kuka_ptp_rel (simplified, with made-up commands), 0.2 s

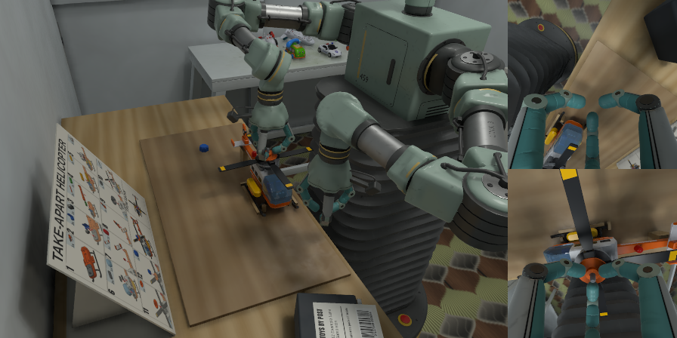R joints 98 17 -100 117 -116 94 21, 386 -15 135, 0 1 -100, -65 -76 -1, 22, tips 0 -19 132, 16 10 132, -16 10 132. L joints 80 54 -81 135 -133 116 103, 359 226 124, 1 0 -100, 48 88 0, 22, tips 0 19 133, 17 -10 132, -16 -9 133. Torso joints 355. Base. Camera 734 745 686, -31 -75 -58, -93 37 2

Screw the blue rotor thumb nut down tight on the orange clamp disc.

R: PTP_REL {A1 1.12, A2 0.11, A3 0.79, A4 0.12, A5 1.17, A6 0.70, A7 -0.43}
R: GRIP(23.0)
R: SET_index({index_x 1.0, index_y 1.0, index_z 0.0})
L: GRIP(22.4)
